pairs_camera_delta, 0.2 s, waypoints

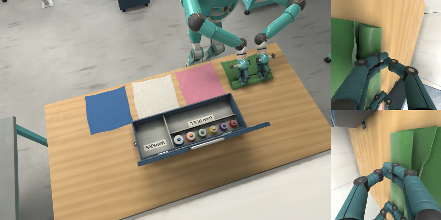R 493 -169 1302, 22 93 29, -17 -26 95, 0, tips 0 -3 145, 12 3 146, -12 3 145. L 622 -205 1315, 23 93 28, 16 25 -96, 0, tips 0 3 145, 12 -3 146, -12 -3 146. Base. Camera 1180, -2 -39 -92

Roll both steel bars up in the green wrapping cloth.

R: position x=-5 y=-16 z=+12 rotation rx=+3.7 ry=-1.1 rz=+0.4 thumb thumb_x=+0 thumb_y=+9 thumb_z=-5 index index_x=+0 index_y=-7 index_z=-4 middle middle_x=+0 middle_y=-4 middle_z=-2 | L: position x=-6 y=-19 z=+12 rotation rx=+3.7 ry=-1.1 rz=+0.4 grip=+1 thumb thumb_x=+0 thumb_y=-9 thumb_z=-5 index index_x=+0 index_y=+6 index_z=-3 middle middle_x=+0 middle_y=+3 middle_z=-2 | base forward=+1 left=+0 turn_left=+0.0
